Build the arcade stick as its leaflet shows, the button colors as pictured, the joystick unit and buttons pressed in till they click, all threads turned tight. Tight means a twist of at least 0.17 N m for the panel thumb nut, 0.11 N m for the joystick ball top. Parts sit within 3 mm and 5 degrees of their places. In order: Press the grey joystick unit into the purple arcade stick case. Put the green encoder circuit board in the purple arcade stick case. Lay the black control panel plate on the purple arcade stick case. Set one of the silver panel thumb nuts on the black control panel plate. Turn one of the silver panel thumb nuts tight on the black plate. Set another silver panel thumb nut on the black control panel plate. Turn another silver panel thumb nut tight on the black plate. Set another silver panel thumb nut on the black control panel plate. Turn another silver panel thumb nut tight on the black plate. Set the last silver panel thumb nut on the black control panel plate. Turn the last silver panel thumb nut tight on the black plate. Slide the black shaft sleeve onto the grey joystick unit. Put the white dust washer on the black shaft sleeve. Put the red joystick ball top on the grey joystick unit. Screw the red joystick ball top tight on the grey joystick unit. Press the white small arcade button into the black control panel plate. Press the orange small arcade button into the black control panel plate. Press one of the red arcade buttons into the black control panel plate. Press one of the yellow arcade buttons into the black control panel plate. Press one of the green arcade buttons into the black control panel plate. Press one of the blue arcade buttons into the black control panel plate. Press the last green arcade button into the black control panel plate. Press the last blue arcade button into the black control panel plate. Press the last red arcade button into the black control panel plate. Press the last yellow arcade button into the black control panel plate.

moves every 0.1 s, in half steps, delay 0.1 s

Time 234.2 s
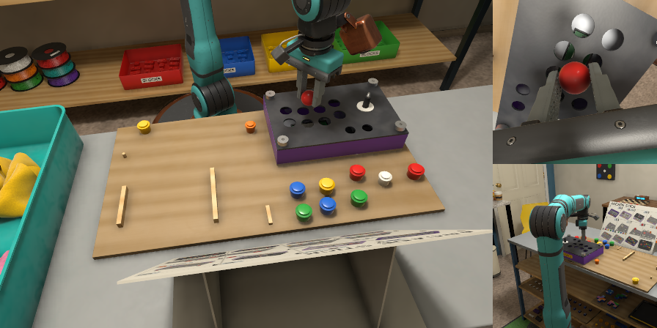C548 R528619402499600499425500567033

R641492529501370499500
R626498526501370499500
R608504521501374499500
R581510515501392499500
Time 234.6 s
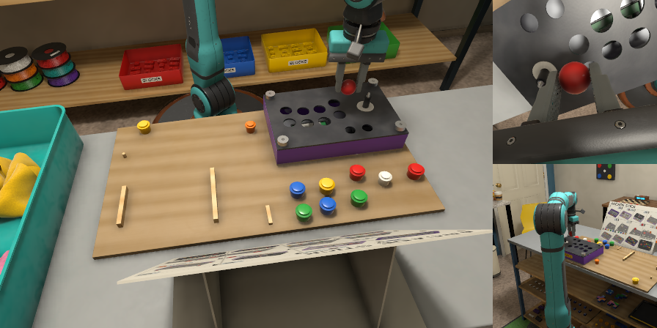C548 R552617408500600499400500493033

R556516510500416500500
R531514504500448500500
hold
hold
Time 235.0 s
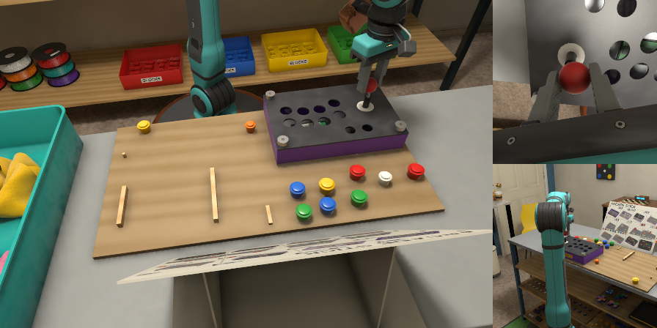C548 R561619410500600500413500451033

R501502499
hold
hold
R500508497
R500516497
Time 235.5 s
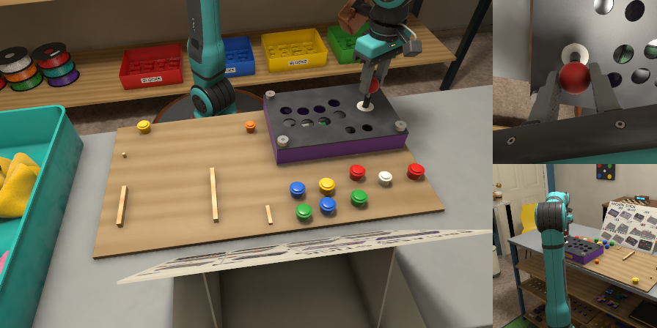C548 R562619410500600499414500449033

R500522497
R500522497
R499516499
hold
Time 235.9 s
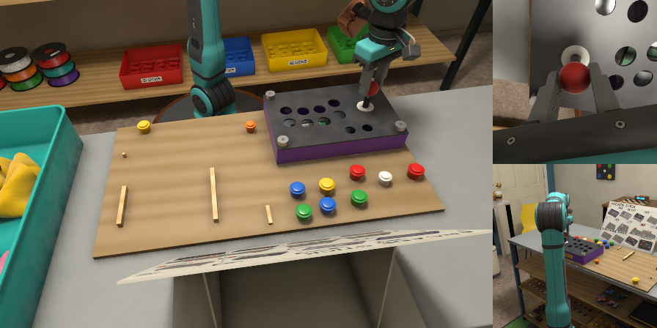C548 R562622410500600500414500449033

R498506496
hold
hold
R498504496500522500506
R500504497500548500500
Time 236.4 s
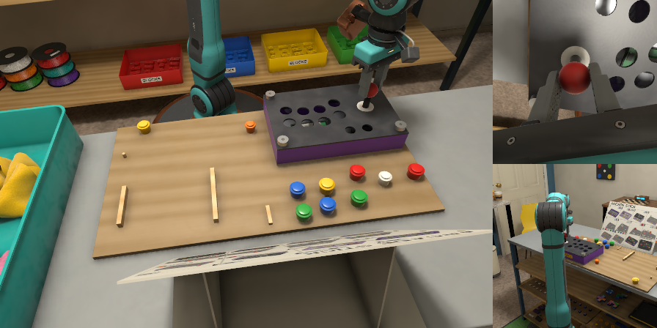C548 R562622410500600500414500449033

R500504497500586500500
R500504497500616500500
R500504497500636500500
R498504496500646500500
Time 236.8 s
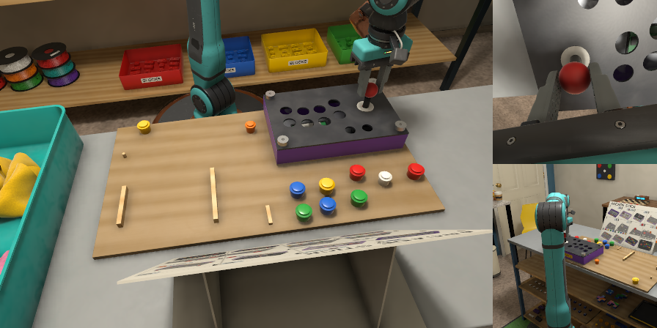C548 R562622410500600500400500493033

R498504496500650500500
R497504497500652500500
R499504499500652500500
R499504499499652499500
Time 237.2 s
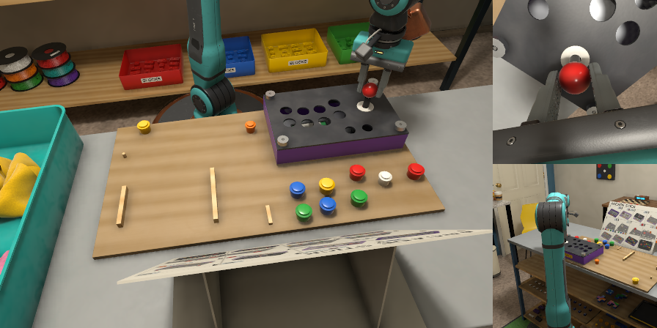C548 R562623410499600500419499559033

R499504499500650500500
R500504497500650500500
R500504497500650500500
R500504497500652500500
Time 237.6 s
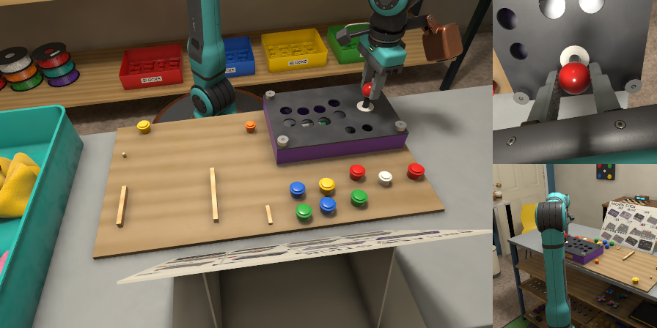C548 R562623410500600500499500600033

R500504497500652500500
R498504496500650500500
R498504496499650501500
R500504497499650501500
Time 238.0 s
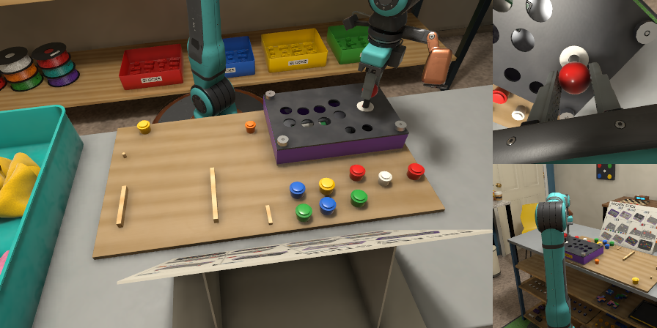C548 R562623410500600501573499569033

R499504499499652501500
R500504497499652501500
R498504496500650500500
R498504496500650500500
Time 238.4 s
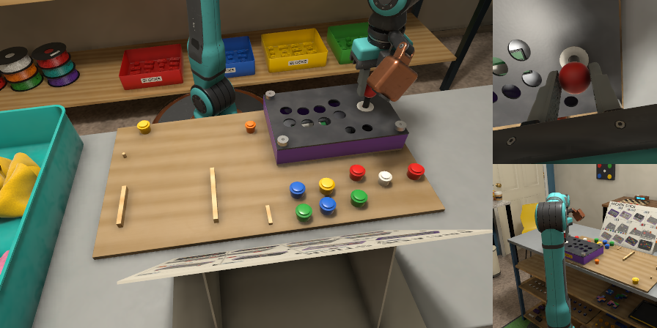C548 R562623410500600500600500503033

R498504496500650500500
R500504497501652501500
R500504497501652501500
R500504497501650501500
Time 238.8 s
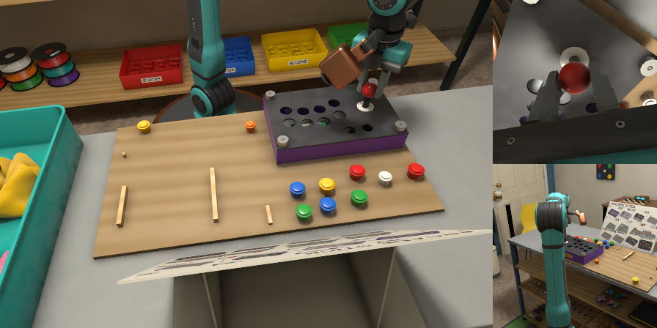C548 R562623410501600500562500422033

R500504497500650500500
R498502496500646500500
R498502496500628500500
R498502496500602500500
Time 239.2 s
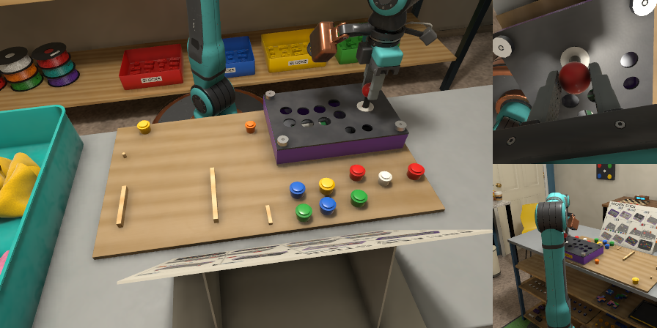C548 R562623410500600499486499401033

R500504497500564500500
R500504497500530500500
R500504497500490500500
R500504497500456500510
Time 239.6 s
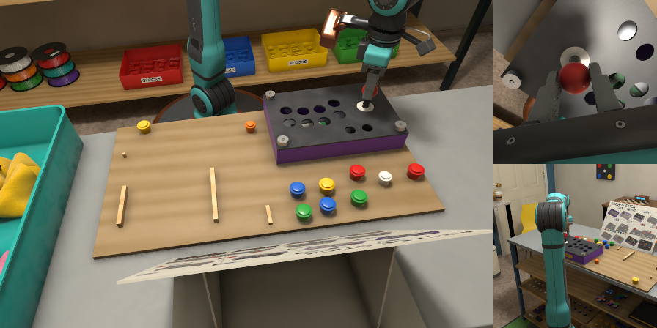C548 R562623410500600499453499412033

R500504497500416500500
R500504497500384500500
R499502499500364500500
R497502497500354500500
